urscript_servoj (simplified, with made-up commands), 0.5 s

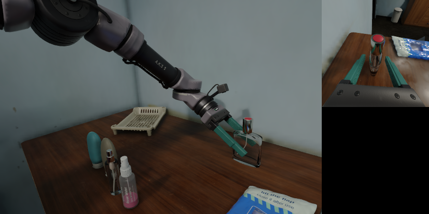R joints 29 89 -11 41 -71 72 -80, 764 -682 801, -38 -71 -59, -88 47 0, 60. Camera 267 -608 1069, 91 30 -29, 29 -95 -8
servoj([0.5060, 1.5496, -0.1997, 0.7225, -1.2324, 1.2516, -1.4035])
rq_move(64)

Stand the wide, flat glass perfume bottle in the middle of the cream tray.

servoj([0.5230, 1.5758, -0.2018, 0.6871, -1.2305, 1.2455, -1.4148])
